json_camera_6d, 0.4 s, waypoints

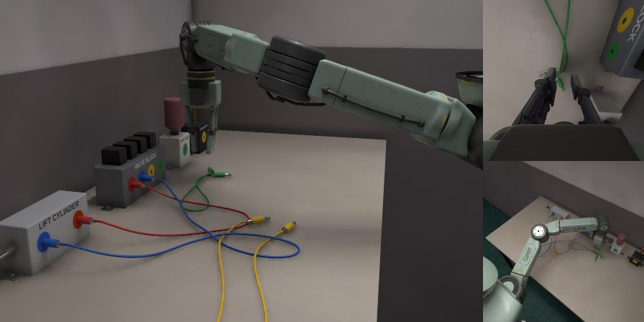R -92 -40 1206, 0 96 28, -99 -4 15, 26. Base. Camera 380, 0 -96 -28
{"arm": {"position": [-0.092, -0.040, 1.206], "rotation": [-0.155, 0.273, -0.950, -0.988, -0.040, 0.150], "gripper": 0.026}, "base": [0.000, 0.000, 0.000]}

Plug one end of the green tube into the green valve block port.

{"arm": {"position": [-0.073, -0.020, 1.242], "rotation": [0.213, 0.269, -0.939, -0.977, 0.062, -0.204], "gripper": 0.026}, "base": [0.001, -0.001, 0.000]}
